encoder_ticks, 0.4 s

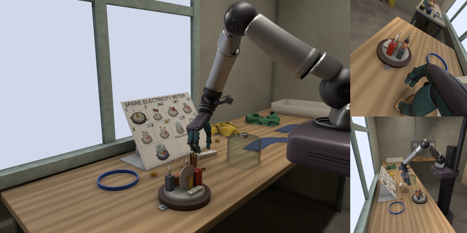R joints -24 55 -38 96 -108 -74 49, 488 86 100, -17 -1 -99, 8 100 -2, 42, tips 15 18 124, 23 75 125, 6 75 125, -10 40 66, -22 39 60. Torso joints 734. Base. Camera -126 844 439, 69 -69 -21, -71 -71 -2
1779,2672,1620,3140,816,1206,2601,42,15,18,124,23,75,125,6,75,125,-10,40,66,-22,39,60,734,0,0,2048

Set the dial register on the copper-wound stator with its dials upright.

1855,2740,1623,2976,655,1095,2352,42,15,18,124,23,75,125,6,76,125,-10,40,66,-21,39,60,734,0,0,2048
